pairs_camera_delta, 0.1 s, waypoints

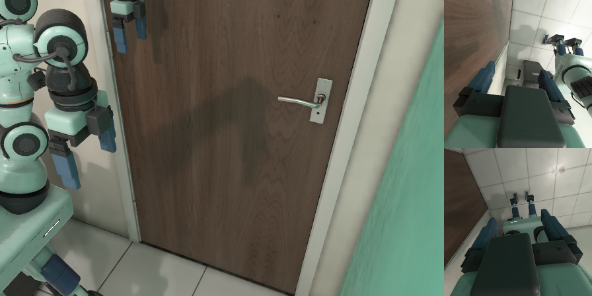R -227 24 686, -3 78 62, -37 57 -74, 94. L -258 -307 1142, -3 78 62, -37 57 -73, 94. Camera 1619, 3 -78 -62

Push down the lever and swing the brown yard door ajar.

noop
